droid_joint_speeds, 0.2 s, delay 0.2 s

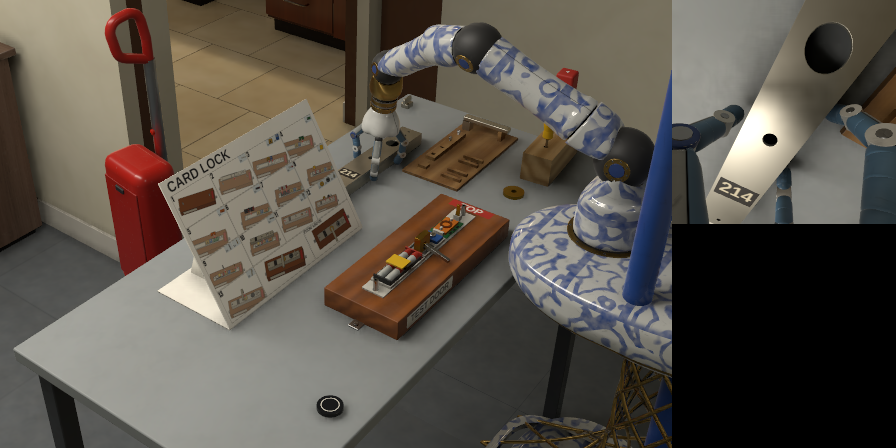R joints -8 60 -28 71 32 52 154, 659 -70 21, 9 1 -100, -100 0 -9, 92, tips 0 -54 147, 48 27 147, -46 27 146. Torso joints 581. Base. Camera -428 1508 1151, 50 -66 -56, -79 -61 0

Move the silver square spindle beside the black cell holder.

[-0.04, -0.22, -0.08, 0.02, -0.08, 0.20, 0.04, 0.35, 0.000, 0.000, 0.000, 0.000, 0.000, 0.000, 0.000, 0.000, 0.000, 0.000, 0.000, 0.000, 0.00]
